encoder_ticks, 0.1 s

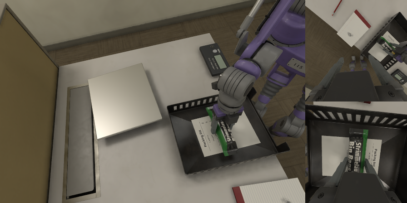R joints 10 27 134 10 77 -57, 463 -236 786, 12 12 -99, 70 -71 0, 50. L joints -20 21 89 -3 83 20, 496 -5 1015, 0 0 -100, 0 -100 0, 80. Torso joints 286. Camera 759 -262 1428, -36 -34 -87, -55 83 -10
2167,2357,3568,2158,2923,1403,50,1824,2284,3063,2018,2988,2274,80,286

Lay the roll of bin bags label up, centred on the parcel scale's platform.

2172,2299,3495,2160,2923,1397,45,1824,2284,3063,2018,2988,2274,80,287
